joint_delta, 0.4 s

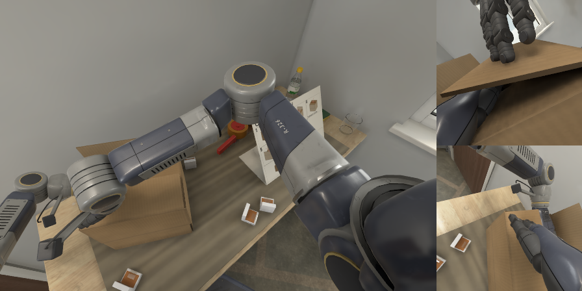R joints -7 92 -98 93 73 -70 60, 336 147 282, -19 -19 -96, 68 68 -27, 29, tips 56 104 74, 26 140 101, 6 155 100, -18 146 96, -40 123 85. L joints 51 53 -81 57 120 -78 -99, 492 162 176, 0 -46 -89, 0 89 -46, 30, tips 57 -104 74, 26 -144 97, 4 -154 101, -18 -145 97, -40 -123 85. Torso joints 723. Base. Head -20 50. Camera 104 -24 780, 60 -22 -77, -34 -94 0

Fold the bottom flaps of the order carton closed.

R617513498603511504484499t500500500i500503496m496497503r501497503l500500499 L506502503498505489496498t496499501i500500500m503502502r500500500l500500500 T496 B500500500 E499500
